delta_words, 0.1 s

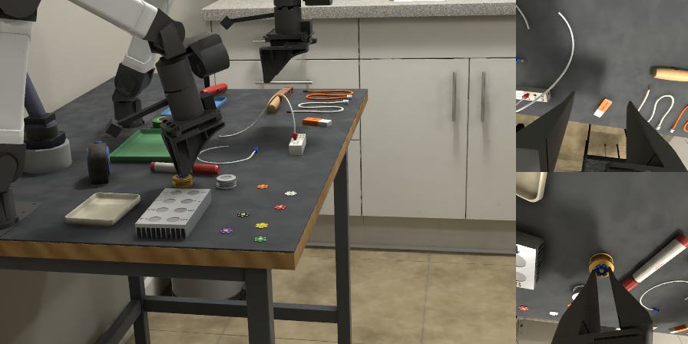R -162 472 1457, 21 97 10, -42 0 91, 19. L 7 383 1815, 1 100 0, 23 0 97, 75. Camera 501, -2 32 95, 100 5 0

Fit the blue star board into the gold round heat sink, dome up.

R left 2 near 1 tipleft 1 close 2
